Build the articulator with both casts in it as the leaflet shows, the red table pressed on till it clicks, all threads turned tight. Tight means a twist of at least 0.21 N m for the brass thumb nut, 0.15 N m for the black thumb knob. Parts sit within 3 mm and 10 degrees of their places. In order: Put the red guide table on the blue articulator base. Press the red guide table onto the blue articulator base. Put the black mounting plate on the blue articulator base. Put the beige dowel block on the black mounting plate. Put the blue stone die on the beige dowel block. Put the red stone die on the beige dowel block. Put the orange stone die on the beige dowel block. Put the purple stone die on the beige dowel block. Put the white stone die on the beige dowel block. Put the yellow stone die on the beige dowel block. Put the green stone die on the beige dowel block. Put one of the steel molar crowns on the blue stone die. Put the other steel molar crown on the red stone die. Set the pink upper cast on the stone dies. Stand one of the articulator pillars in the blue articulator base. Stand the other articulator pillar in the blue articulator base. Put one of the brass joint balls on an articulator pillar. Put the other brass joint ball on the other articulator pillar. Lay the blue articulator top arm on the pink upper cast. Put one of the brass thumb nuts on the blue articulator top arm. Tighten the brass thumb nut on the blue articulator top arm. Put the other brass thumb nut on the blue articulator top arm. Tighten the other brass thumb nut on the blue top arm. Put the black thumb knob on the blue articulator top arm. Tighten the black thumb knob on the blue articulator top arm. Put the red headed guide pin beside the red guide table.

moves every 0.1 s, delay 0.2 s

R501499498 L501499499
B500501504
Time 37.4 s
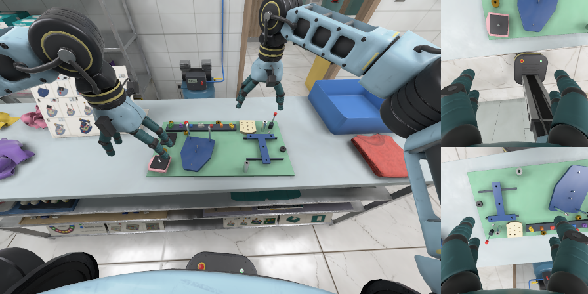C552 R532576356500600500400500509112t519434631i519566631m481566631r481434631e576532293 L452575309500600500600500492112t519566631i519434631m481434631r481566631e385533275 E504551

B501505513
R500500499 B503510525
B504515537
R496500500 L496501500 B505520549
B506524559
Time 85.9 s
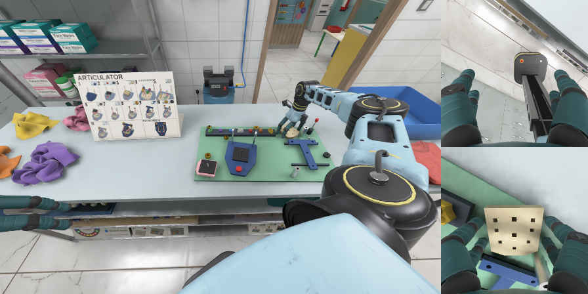C550 R588637392500600500588500547089t518447631i519553631m481552631r481448631e590560318 L414575264500600500584500554112t519566631i519434631m481434631r481566631e381533196 E467550

Rt500505501i500493501m500493501r500507501
Rt500504500i500496500m500496500r500504500
hold
Rt500508500i500490500m500490500r500511500
Rt500514500i500479499m500479499r500521499
Rt500519499i500472497m500471497r500529497
Ri500473497
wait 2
R500492499
R500484499
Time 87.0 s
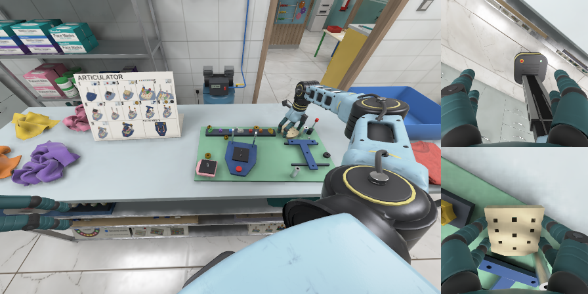C550 R588637392500600500588500547072t518456631i519544631m481544631r481456631e590560319 L414575264500600500584500554112t519566631i519434631m481434631r481566631e381533196 E467550

R500475499
R499469498
R497464496500501500500
R493462494500503500500
R483461488500506500500
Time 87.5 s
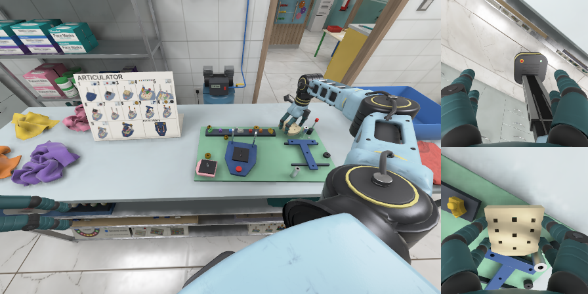C550 R588628392500600500588500547072t518456631i519544631m481544631r481456631e592557317 L414575264500600500584500554112t519566631i519434631m481434631r481566631e381534196 E467550

R472463481500509500500
R460468473500512500500
R451474466500515500500
R444479462499517501500
R442481461499518501500
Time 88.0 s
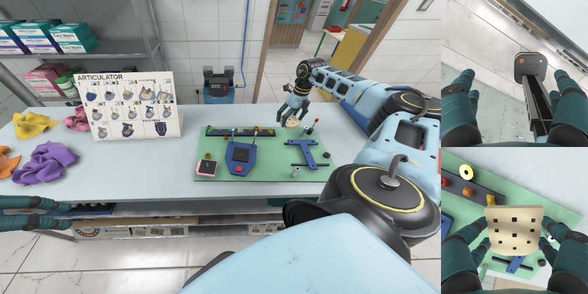C550 R575613384501600501594499534072t518456631i519544631m481544631r481456631e598554311 L414575264500600500584500554112t519566631i519434631m481434631r481566631e381533196 E467550

R441481461499518501500
R442481461499518501500
R442481460499518501500
R442481460499518501500
R442482460499517501500
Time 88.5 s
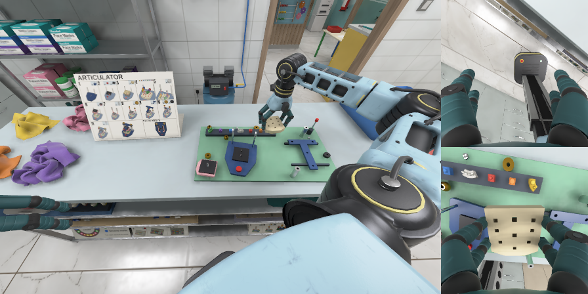C550 R550605368500600501600500508072t518456631i519544631m481544631r481456631e600553309 L414575264500600500584500554112t519566631i519434631m481434631r481566631e381533196 E467550

R442485461499517501500
R447498465498516501500
R455515470498514500500e482503518
R470533479499509500500
R485545488
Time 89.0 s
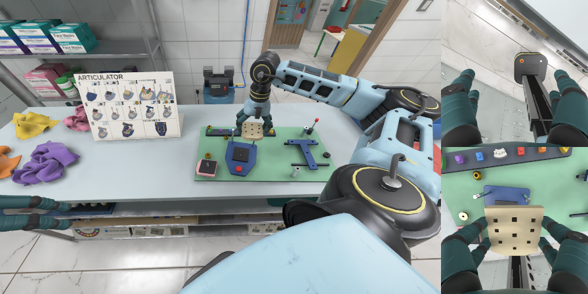C550 R527603354500600500599500483072t518456631i519544631m481544631r481456631e593554316 L414576264500600500584500554112t519566631i519434631m481434631r481566631e381534196 E467550

R495551494
R499550497
R500542498500500501500
R501531499
R501518499
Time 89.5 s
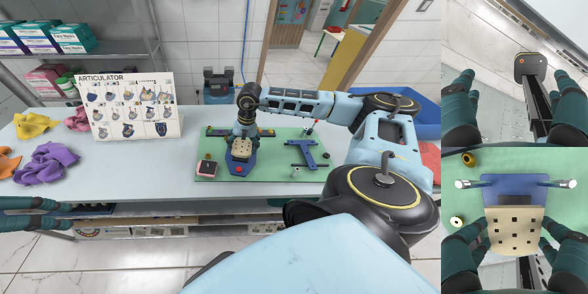C550 R523623351500600500598500480072t518456631i519544631m481544631r481456631e591558318 L414576264500600500584500554112t519566631i519434631m481434631r481566631e381534196 E467550

hold
hold
R500499498
hold
hold
R500502499
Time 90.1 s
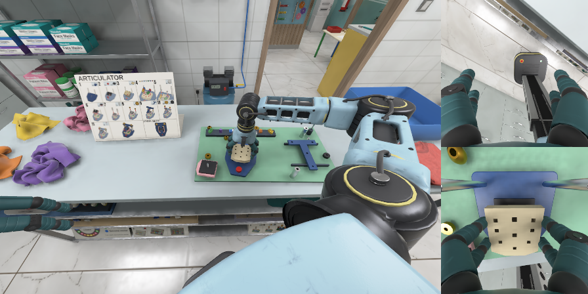C550 R523628351500600500598500480072t518456631i519544631m481544631r481456631e591559318 L414576264500600500584500554112t519566631i519434631m481434631r481566631e381534196 E467550

R500505499
R500507499
R500507499
R500507499
R500506499
R500504499
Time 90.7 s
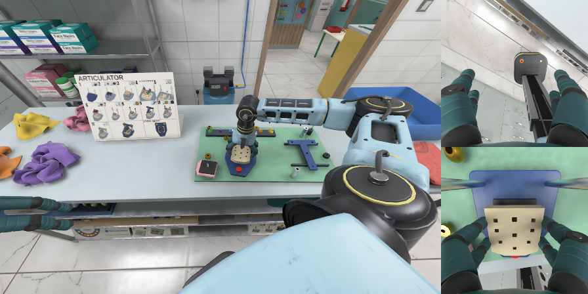C550 R523631351500600500598500479072t518456631i519544631m481544631r481456631e590560318 L414576264500600500584500554112t519566631i519434631m481434631r481566631e381534196 E467550

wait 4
R500500499t500513499i500480498m500479498r500520498
Rt500504500i500493500m500493500r500507500
Rt500499500i500501500m500501500r500499500
Rt500497500i500503500m500503500r500497500
Rt500495500i500505500m500505500r500495500
Rt500494500i500505500m500505500r500494500
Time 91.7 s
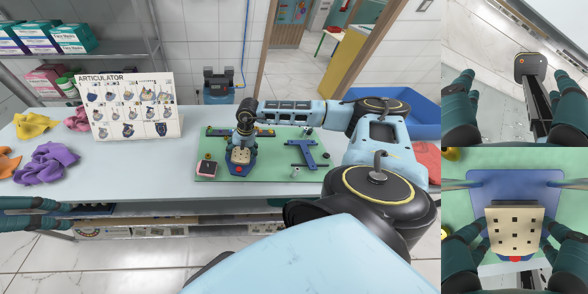C550 R523632351500600500598500480076t518454631i519547631m481546631r481454631e590560319 L414576264500600500584500554112t519566631i519434631m481434631r481566631e381534196 E467550

Rt500496500r500496500
Ri500502500m500502500
R500498499
R500494499
R501490499
R501487499
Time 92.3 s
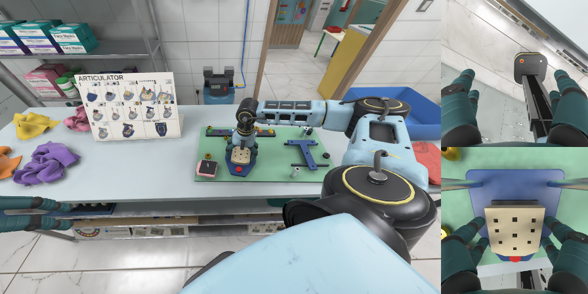C550 R523632351500600500598500480086t518449631i519551631m481551631r481450631e590560318 L414576264500600500584500554112t519566631i519434631m481434631r481566631e381534196 E467550

R501487499
R500491499499500500500
R500495499
hold
hold
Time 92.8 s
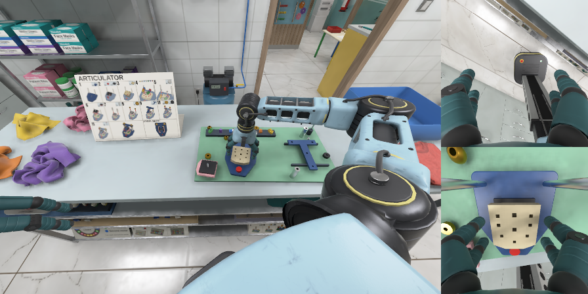C550 R523628351500600499598500480086t518449631i519551631m481551631r481449631e591559318 L414576264500600500584500554112t519566631i519434631m481434631r481566631e381534196 E467550

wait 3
R501500499
hold
hold
R500494499t500512500i500488500m500489500r500511500
R500488499
R500479499t500512500i500489500m500489500r500511500
R501472499t500512500i500489500m500489500r500511500
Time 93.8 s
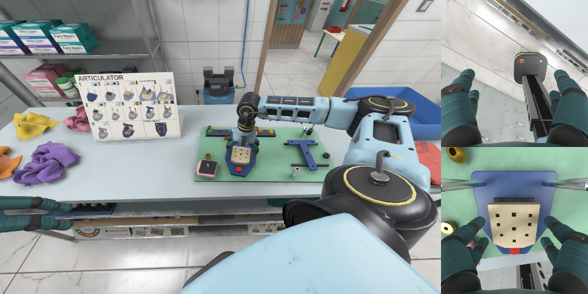C550 R523627351500600499598500480076t518455631i519547631m481547631r481453631e591559318 L414576264500600500584500554112t519566631i519434631m481434631r481566631e381534196 E467550

R501467499t500512500i500488500m500489500r500511500
R500464500t500512500i500488500m500488500r500512500
R499464503t500512500i500488500m500488500r500512500
R497465509499499500500t500508500i500488500m500488500r500513500
R494474522498497500500t500506500i500494500m500492500r500506500
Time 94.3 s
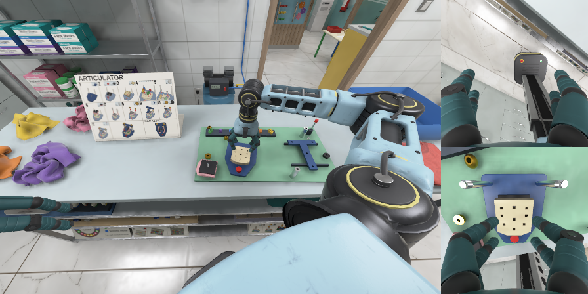C550 R523614351499600499598500479041t518473631i519530631m481531631r481469632e592556318 L414576264500600500584500554112t519566631i519434631m481434631r481566631e381534196 E467550

R491486534496495500500t500504500i500494500m500494500r500506500e476498519
R488499545495493501500t500503499i500496499m500496499r500504499
R487509550495492501500t500506498i500490497m500491497r500510497
R487516552495492501500t500501500i500498500m500498500r500502500
R487520550496493500500
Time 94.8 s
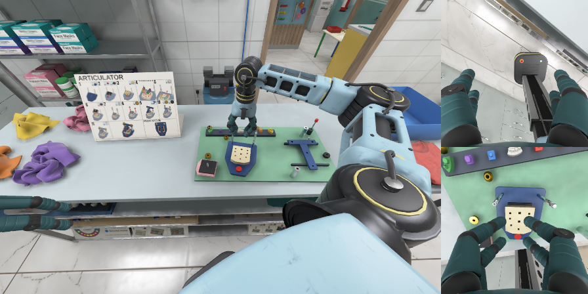C550 R520606364499600494599500486022t518482631i519520631m481520631r481480631e582555325 L414575264500600500584500554112t519566631i519434631m481434631r481566631e381534196 E467550

R489526544497493500500m500502501
R490531537498494500500
R494536525499496500500t500499500
R497537515
R499531506
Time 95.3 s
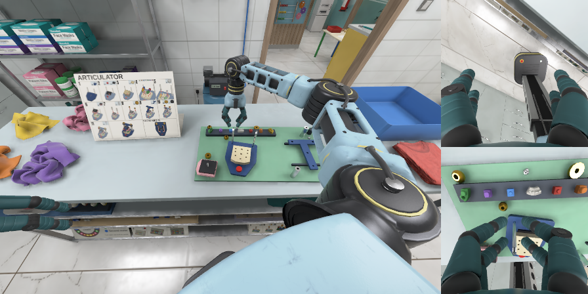C550 R515616384499599485600500496020t518482631i519518631m481518631r481482631e563560332 L414575264500600500584500554112t519566631i519434631m481434631r481566631e382533196 E467550

R500523502
R501513500
hold
hold
hold
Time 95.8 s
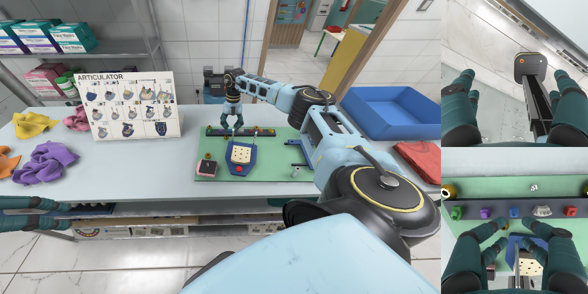C550 R515627387500599486600500497021t518481631i519518631m481518631r481482631e559563332 L414575264500600500584500554112t519566631i519434631m481434631r481566631e381533196 E467550

hold
R500505498500499500500
R500511498
R500515498
R500516499
R501511499
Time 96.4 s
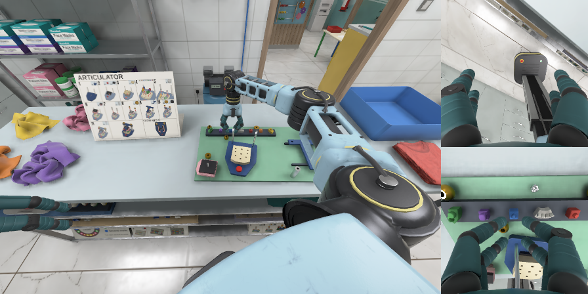C550 R514630386500599486600500498021t518481631i519518631m481518631r481482631e559564332 L414575264500600500584500554112t519566631i519434631m481434631r481566631e382533196 E467550

hold
hold
hold
Rt500505500i500495500m500495500r500506500
hold
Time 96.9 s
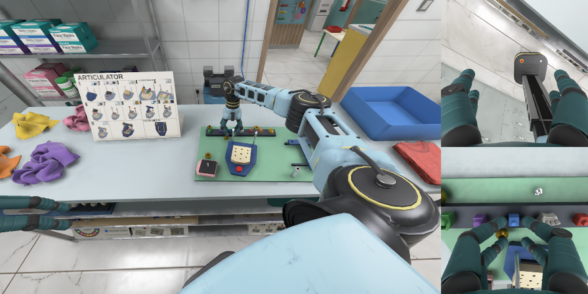C550 R515633386500599486600500498021t518481631i519518631m481518631r481482631e558565332 L414575264500600500584500554112t519566631i519434631m481434631r481566631e382533196 E467550

Rt500505500i500494500m500495500
Rt500505500i500494500m500495500r500505500
Rt500502499i500497499m500498499r500503499
Rt500505498i500492497m500494498r500507497
Rt500508496i500487494m500490495r500511495
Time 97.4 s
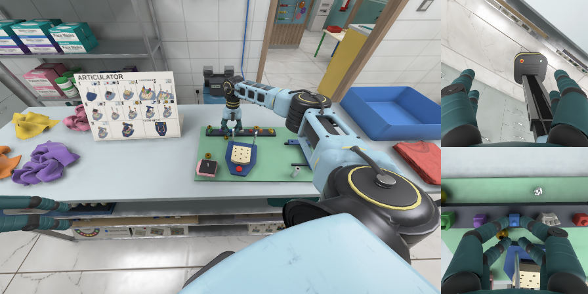C550 R515633386500599486600500498012t518486632i519514632m481512631r481488631e558565332 L414575264500600500584500554112t519566631i519434631m481434631r481566631e382533196 E467550

Ri500486494m500490496r500511495
Rt500509497i500486494m500492497
hold
hold
R500492498
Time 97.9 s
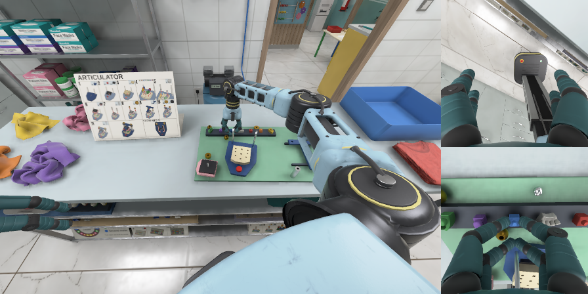C550 R515633386500599486600500498010t518487631i519513631m481507629r481495628e558565332 L414575264500600500584500554112t519566631i519434631m481434631r481566631e382533196 E467550

R500485498
R500476499
R501471499
R500468499
R500467498
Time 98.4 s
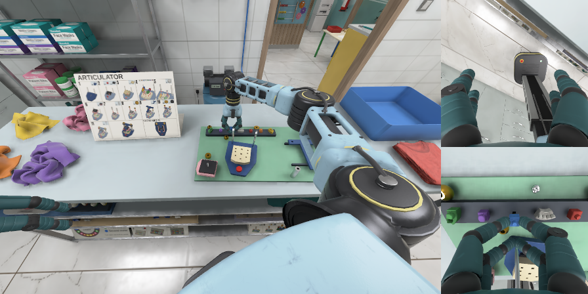C550 R514627386500599486600500498010t518487631i519513631m481507629r481495628e560563332 L414575264500600500584500554112t519566631i519434631m481434631r481566631e382533196 E467550

R500466498
R501466497
R501464492500501500500
R502463483500502499500
R503466468500505499500
